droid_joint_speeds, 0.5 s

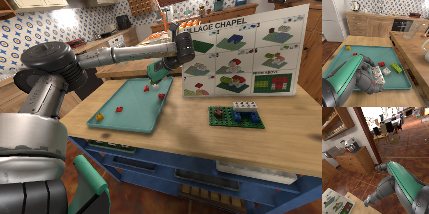R joints 43 108 32 120 -90 82 -65, 467 -318 424, 72 43 -54, 50 -87 -1, 96, tips 15 -12 123, 21 106 124, 4 106 125, -13 107 122, -28 104 102. L joints 136 53 -118 101 -119 114 -4, 592 403 112, 53 39 -75, 58 -82 -1, 39, tips 15 -10 124, 15 -83 126, 6 -45 63, -10 -43 56, -22 -42 51. Torso joints 110. Base. Head 38 25. Camera 212 57 346, 54 56 -63, 58 -79 -19

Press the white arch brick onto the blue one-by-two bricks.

[0.00, 0.01, 0.00, -0.01, 0.01, 0.00, 0.00, 0.00, 0.000, 0.000, 0.000, 0.000, 0.000, 0.000, 0.000, 0.000, 0.000, 0.000, 0.000, 0.000, 0.000, 0.000, 0.000, 0.26, -0.61, -0.23, 0.10, 0.60, -0.06, 0.47, 0.76, 0.002, -0.008, -0.004, 0.001, 0.009, -0.004, 0.000, 0.000, 0.000, 0.000, 0.000, 0.000, 0.000, 0.000, 0.000, -0.002, 0.000, 0.000, 0.000, 0.00, 0.00]
